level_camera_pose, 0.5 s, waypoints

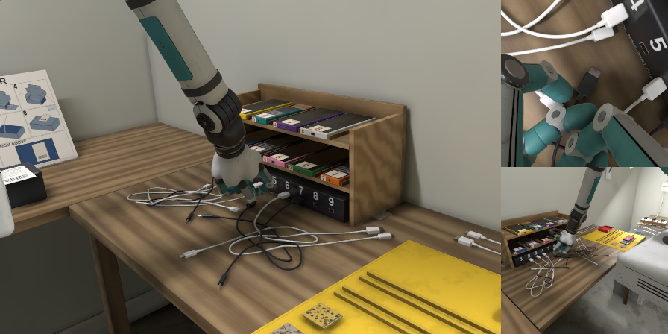R -37 429 988, 15 89 43, 72 20 -67, 23, tips 0 -30 133, -21 6 91, 10 11 130, 14 0 116, 11 -10 115. Base. Camera 459, -2 34 94, 100 7 0
R491607497515589543572520433023t500500500i500500500m500500500r500500500l500500500 B500500500

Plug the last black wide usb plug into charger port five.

R492616500514589543572521434019i501500503m496496495r499495495l502505495
